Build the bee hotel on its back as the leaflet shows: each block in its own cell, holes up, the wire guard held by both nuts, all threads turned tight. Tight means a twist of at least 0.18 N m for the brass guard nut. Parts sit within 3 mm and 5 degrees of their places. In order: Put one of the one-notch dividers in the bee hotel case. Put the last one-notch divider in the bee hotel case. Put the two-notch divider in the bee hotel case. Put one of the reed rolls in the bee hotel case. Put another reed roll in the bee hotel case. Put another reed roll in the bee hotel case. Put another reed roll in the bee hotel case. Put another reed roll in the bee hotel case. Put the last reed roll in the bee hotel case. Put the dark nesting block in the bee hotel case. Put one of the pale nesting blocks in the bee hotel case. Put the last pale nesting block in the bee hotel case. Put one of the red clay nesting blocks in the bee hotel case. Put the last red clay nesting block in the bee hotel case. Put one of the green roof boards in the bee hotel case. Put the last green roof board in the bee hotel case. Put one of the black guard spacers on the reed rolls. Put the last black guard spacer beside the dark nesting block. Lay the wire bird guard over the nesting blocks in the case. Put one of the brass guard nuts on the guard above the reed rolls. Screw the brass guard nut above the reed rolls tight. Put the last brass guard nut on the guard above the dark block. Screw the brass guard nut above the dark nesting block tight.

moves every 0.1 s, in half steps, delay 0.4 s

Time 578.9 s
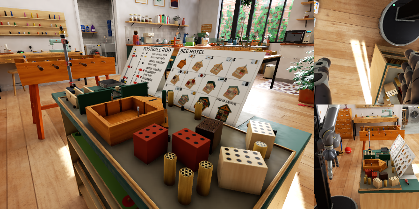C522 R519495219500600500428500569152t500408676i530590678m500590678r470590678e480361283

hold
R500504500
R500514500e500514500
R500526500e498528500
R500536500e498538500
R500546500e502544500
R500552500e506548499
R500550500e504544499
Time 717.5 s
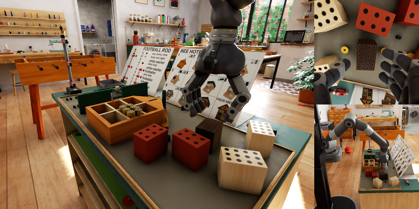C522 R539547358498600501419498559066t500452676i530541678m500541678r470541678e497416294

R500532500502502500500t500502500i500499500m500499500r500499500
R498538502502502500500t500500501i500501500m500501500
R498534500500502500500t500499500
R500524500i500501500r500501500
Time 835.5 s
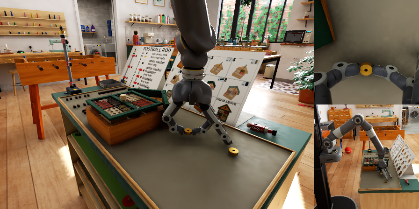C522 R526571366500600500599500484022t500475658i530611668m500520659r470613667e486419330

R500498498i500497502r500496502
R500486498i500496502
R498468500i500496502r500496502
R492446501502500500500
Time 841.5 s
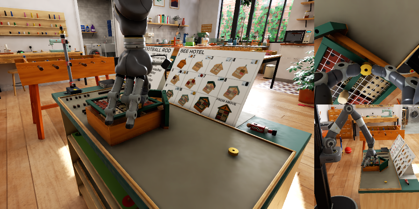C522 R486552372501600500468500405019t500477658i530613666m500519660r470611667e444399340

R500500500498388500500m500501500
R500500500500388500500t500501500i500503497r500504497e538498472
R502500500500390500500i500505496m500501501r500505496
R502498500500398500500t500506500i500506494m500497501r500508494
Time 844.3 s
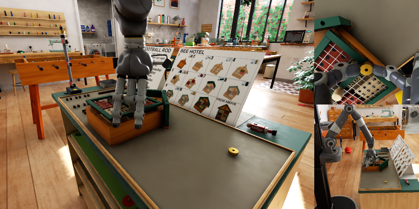C522 R486552372501600500494500400023t500475658i530606671m500521660r470602673e445399340

R500500500498390502500t500501500i500512491r500514491
R502500502500398500500t500506500i500519485m500495500r500522484
R500500500500438500500r500517487
R500500500500490500500t500505500m500494499
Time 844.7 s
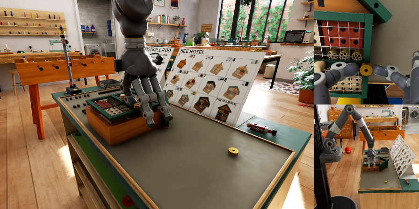C522 R487552372501600501565500424027t500473658i530605672m500523660r470602673e453398333

R500500500500548500500t500499500m500499499
R500500498500592502500t500502498i500502498m500493496r500498502e482500515
R500500498500610502500t500506496i500497502m500488493r500493506
R500500498500612500500t500509495i500493506m500484492
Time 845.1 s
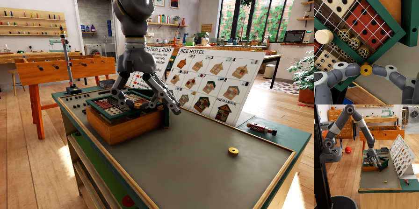C522 R487552373500600500599500484021t500476658i530621661m500520661r470623658e458398330

R498500500500612498500i500492506m500486493r500492506
R498498500500612498500t500510496i500494504m500486493r500492506
R498498500500610500500i500495503r500492506e469502521
R498498500500602500500t500507497i500497502m500489495r500495503
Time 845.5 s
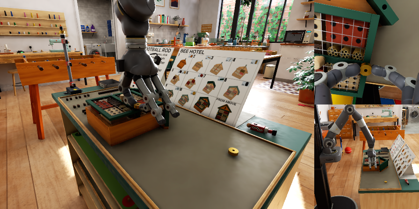C522 R487552372499600500573500432019t500476658i530620661m500519660r470622659e455398333

R498498500500562500500t500502499i500501500m500496499r500502499
R500498500500510500500t500499500i500503498m500501500r500505496
R500500500500452500500t500497499m500501499
R500500500500408498500t500496500m500502499
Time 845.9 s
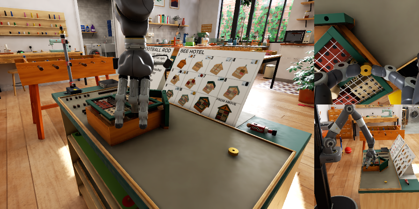C522 R487552372500600500485500401018t500477658i530610668m500518659r470611667e447399338

R502500500500390498500t500497500
R502500500500388500500t500498500
R502500502500388502500t500501500
R502500500500390500500i500501500m500501500r500501500e540498469
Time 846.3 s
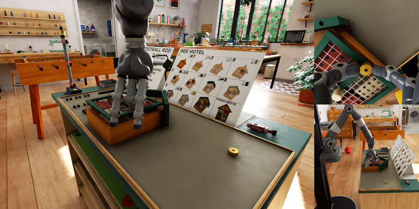C522 R486552372500600500493500400023t500474657i530612667m500520660r470615665e446399339

R502500500500390500500i500502499m500502500r500502499
R500498502500398500500t500505501i500512490m500501501r500509493
R500500502500438500500t500505500
R500500500500490502500t500505500i500508493
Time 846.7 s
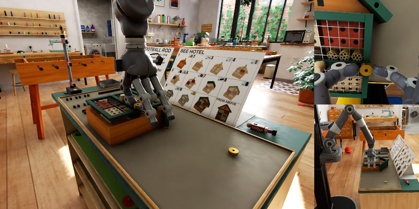C522 R487552372500600500573500431025t500473657i530613667m500522659r470616664e453398334

R500500498500548502500t500502499i500503497m500495498r500501499
R501500496500594500500t500505497i500498501m500489495r500496504
R500500498500612500500t500508495i500494505m500485492r500491507
R500500500500614500500i500493506m500488494r500492507
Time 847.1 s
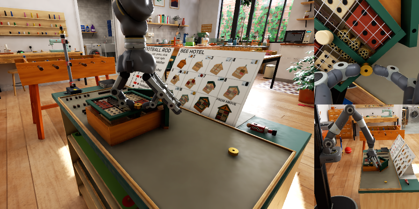C522 R487552373501600500599499484024t500476658i530620661m500523660r470623659e459398329

R500500500500612500500t500509496i500494504m500487494r500491507
R500498498500610500500i500495503r500495504
R500498498500610500500i500496503r500496503e469502521
R500500500500604500500i500493504r500497502
